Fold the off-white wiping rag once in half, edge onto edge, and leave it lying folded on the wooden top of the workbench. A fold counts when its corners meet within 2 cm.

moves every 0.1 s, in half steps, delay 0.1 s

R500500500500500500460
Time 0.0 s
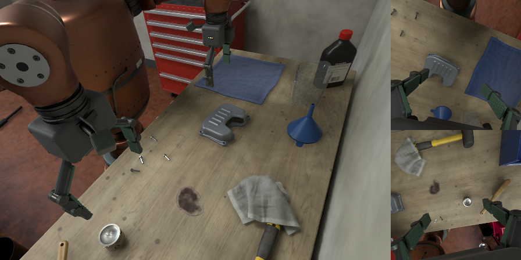C546 R454593311500600500455500410138e365542307 L511615427500600500545500590138e522561512

R512508502500498498460
R533522503499496494460
R561540505498492490460
R590558506498488486460
R610570507497484482460
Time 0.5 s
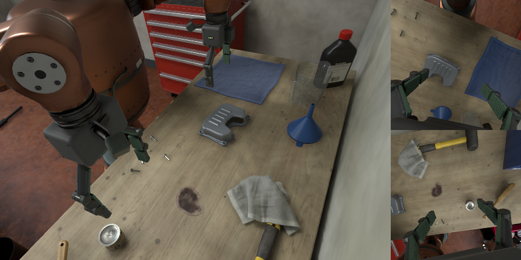C546 R460597312503600500458501409112e368544306 L511615427500600500545500590138e522562512

R621578508497482480460
R623578507499482478460
R623580507498482476460
R623580507496484476460e566546498
R625580507496482476500e571548501
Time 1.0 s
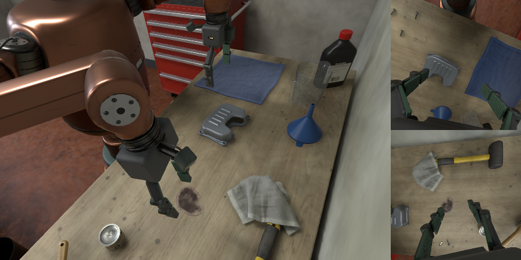C546 R486615313518598500471505405062e385554304 L511615427500600500545500590138e522562512

R621582508496482476500e567546504
R613584509496482476500e559554505
R596588507497486480500
R578590504
R559586503
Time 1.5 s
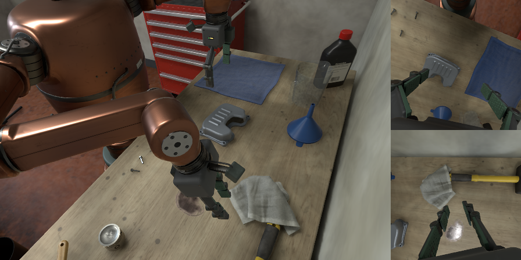C546 R506630314529596501481507402040e396562305 L511615427500600500545500590138e522562512

R541578502
R522558501
R510534500
hold
hold
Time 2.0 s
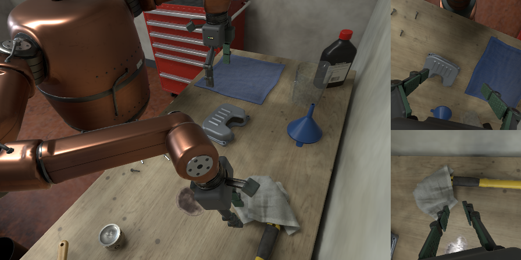C546 R513643315531595501482507402040e404570307 L512615427500600500545500590138e522562512

hold
hold
R500502500
R504514499
R508528499
R512540496
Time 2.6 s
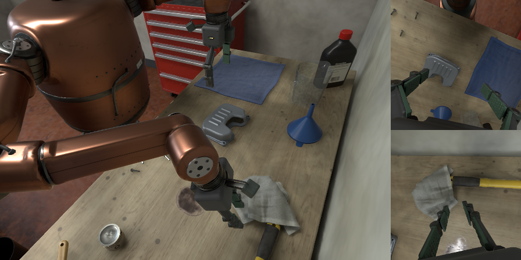C546 R514645315532595501482507402040e404572307 L511615427500600500545500590138e522562512

R514544496
R512544498
R510540498
R508530499
R504520499
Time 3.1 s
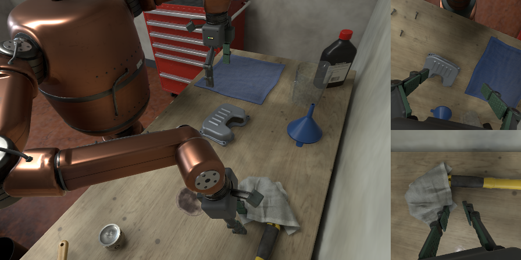C546 R516653314531595501482507402040e407576308 L511615427500600500545500590138e522562512

hold
R502514500
hold
hold
R500514502502500500460
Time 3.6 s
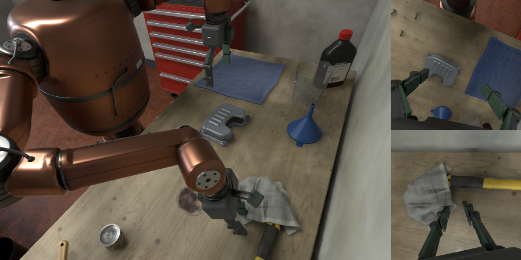C546 R516653314531595500482506402040e407577308 L511615427500600500545500590138e522562512

hold
hold
R501514504
hold
hold
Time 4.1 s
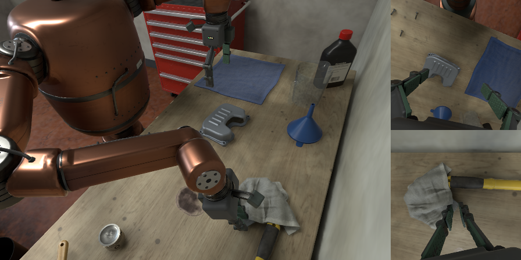C546 R517653314532595500482506402014e407577308 L511615427500600500544500590138e522562512

R497510496
hold
L500500500
hold
hold
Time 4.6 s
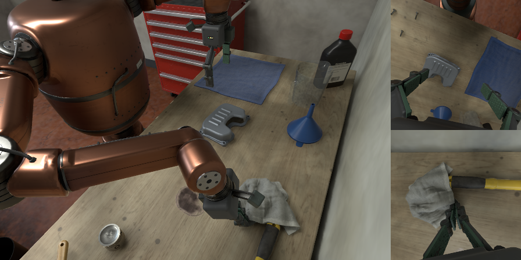C546 R517653314532595501482507402002e407577308 L511615427500600500545500590138e522562512

hold
R496506499500498502500 L500500498500498500460
R490486503500490500500 L499500492499492504460
R485462508498482500500 L498502486497482509460
R482430515498472498500 L497502478496468513460
R481406521500464498500e474452492 L496504472495458517460
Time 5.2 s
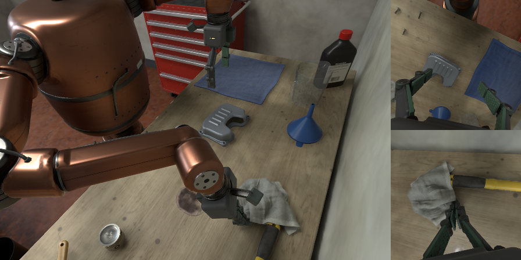C546 R515649315532595502490506401002e405575307 L511615425496600499537502593116e522563511

R477396524500458498500e477442493 L497504468493452521460
R474394528500456500500e479448495 L499506466493450523460
R472394531500456498500e477450495 L496506464491448524460
R471396535500456498500 L497506464491448522460
R469396537500456498500 L498504464491446522500
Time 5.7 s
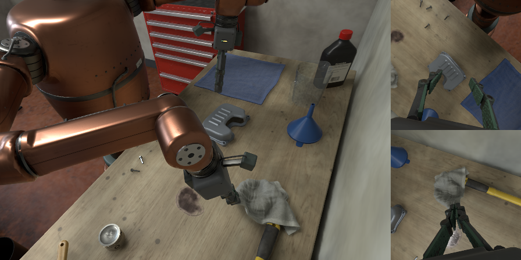C546 R511630320532594510517505402002e401566306 L511616419484598492505509599075e522566510

R468398541498456498500 L498504464493448521500
R466400544498456498500 L498506464493448523500
R465404546498456498500 L497506464493448523500
R463404546500456500500 L497506464491448524500
R463404548500456500500e493460505 L498504464491446522500
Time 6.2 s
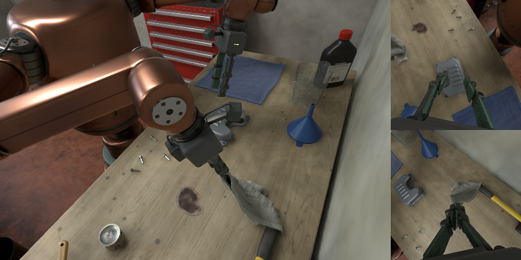C546 R504610328529594518546503411002e396558306 L510618411474594479467512594049e522571510

R463404548500456498500 L498504464491446522500
R463404550500456498500 L498504464491448522500
R463404550500456498500 L497504464491448522500
R463404550500456500500 L498506464491448524500
R463406548498456500500 L498506464491448524500
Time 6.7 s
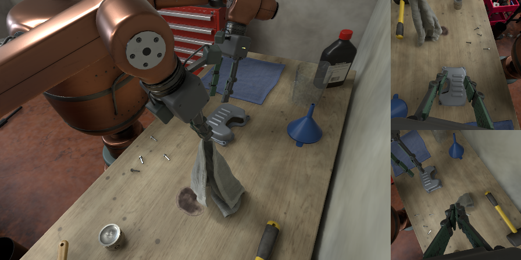C546 R497590338524594526571502429001e395550307 L510619404470588463433509574049e522576513

R463406548498458498500 L499506466493450521500
R466418544498462498500 L499502470495458517500
R473430535500470498500e510470511 L499500478494466513500
R483456523500480500500 L500500486495478509500
R492478511
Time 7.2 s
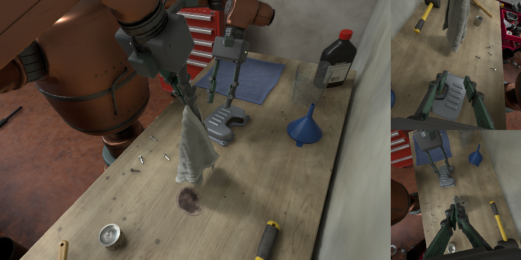C546 R490573347518594530587500450001e397545309 L510619397473583451413501550049e521580515

L500500498
hold
hold
hold
hold
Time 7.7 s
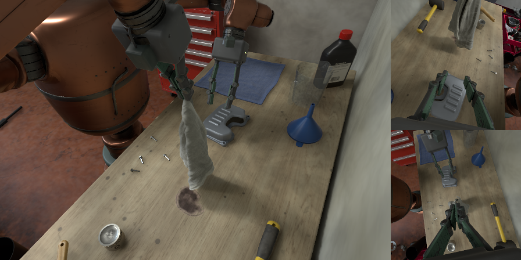C546 R490572348516594531588500453001e398543309 L510620397473582449412500547049e521580516

hold
hold
hold
hold
hold
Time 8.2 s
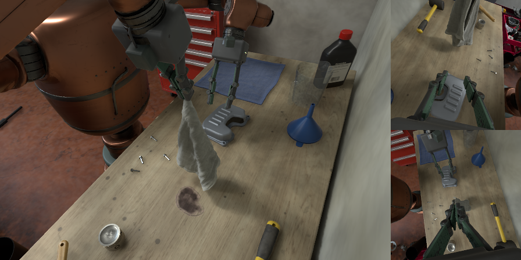C546 R490572348516594531588500453001e398543309 L510620397473582449412500547049e521580516

hold
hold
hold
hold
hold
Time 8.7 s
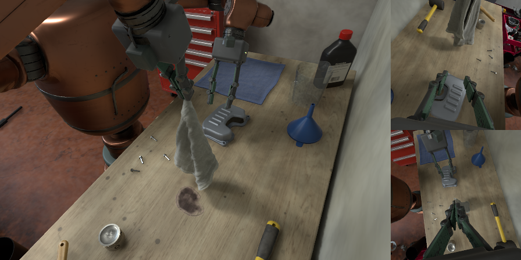C546 R490572348516594531588500453001e398543309 L510620397473582449412500547049e521580516

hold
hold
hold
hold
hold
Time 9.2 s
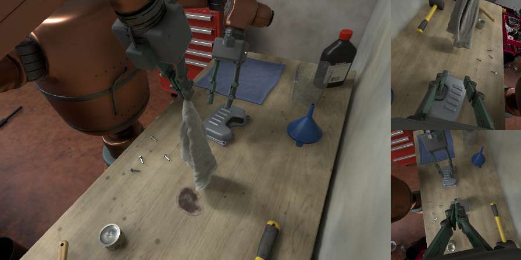C546 R490572348516594531588500453001e398543309 L510620397473582449412500547049e521580516

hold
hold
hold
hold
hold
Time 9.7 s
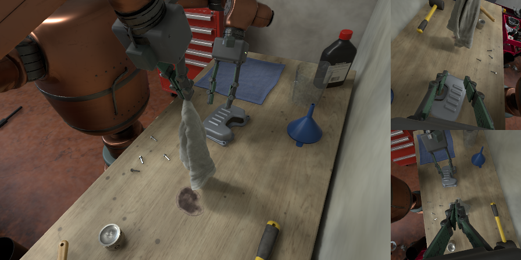C546 R490572348516594531588500453001e398543309 L510620397473582449412500547049e521580516

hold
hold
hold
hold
L497498492492498503480
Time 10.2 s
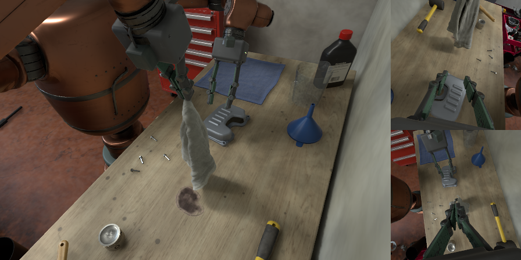C546 R490572348516594531588500453001e398543309 L510620397473582449412500547049e521580516

L491496483485494506500
L488494472474488512500
L484490462464484514500
L481488456458482517500
L481488454454482517500
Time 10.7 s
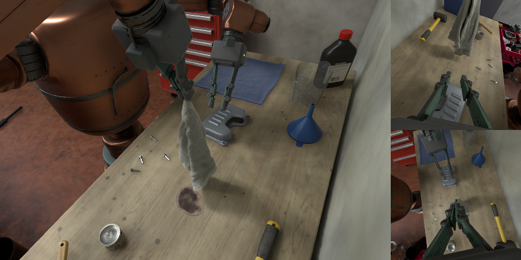C546 R490572348516594531588500453001e398543309 L508619392472572436409501542029e520586519

L481490456452482517500
L483492458452482517500
L484494460454482517500
L486494460458482517500e467584511
L482500450472488512500e480562487
